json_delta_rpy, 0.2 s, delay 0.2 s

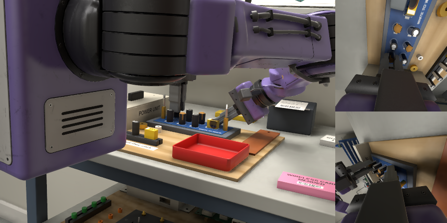R 610 -42 39, -9 78 -63, 7 -62 -78, 0. L 588 79 59, 1 0 -100, -99 -11 -1, 16. Base. Camera -258 -519 288, 78 58 -23, 61 -79 5

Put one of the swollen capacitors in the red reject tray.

{"right": {"position": {"x": 0.0, "y": -0.1, "z": -1.0}}, "left": {"position": {"x": 0.0, "y": 0.1, "z": 1.6}, "grip": 0.00}}
